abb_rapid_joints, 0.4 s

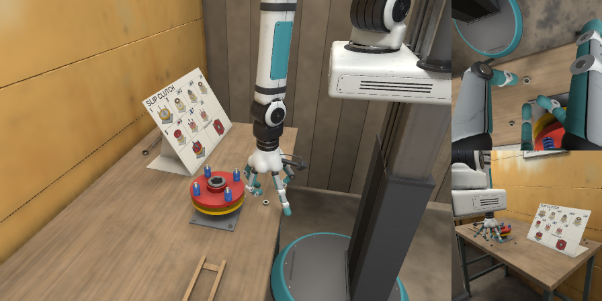R joints -49 50 126 3 4 26, 300 275 54, -1 0 -100, 94 35 -1, 43, tips 0 -36 138, 112 -37 130, 15 20 133, -16 21 133, -111 -36 131. Torso joints 893. Base. Camera 189 940 591, 28 -81 -51, -95 -30 -4
MoveAbsJ [-48.6,50.1,125.7,2.5,4.4,25.6], vmax, fine, tool0;
g_MoveTo 42.7;
Set_thumb [0.0,-36.2,138.1];
Set_index [112.0,-36.5,129.9];
Set_middle [15.0,20.5,132.6];
Set_ring [-15.6,21.4,132.8];
Set_little [-111.0,-36.3,130.9];
Set_torso [893.0];
Set_base [0.0,0.0,0.0];

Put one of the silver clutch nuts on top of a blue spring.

MoveAbsJ [-48.7,51.7,125.1,2.5,3.1,25.3], vmax, fine, tool0;
g_MoveTo 28.7;
Set_thumb [0.0,-23.2,132.7];
Set_index [112.9,-36.9,129.4];
Set_middle [12.6,17.8,132.6];
Set_ring [-13.0,17.4,132.7];
Set_little [-112.0,-36.5,130.3];
Set_base [0.0,0.1,0.0];
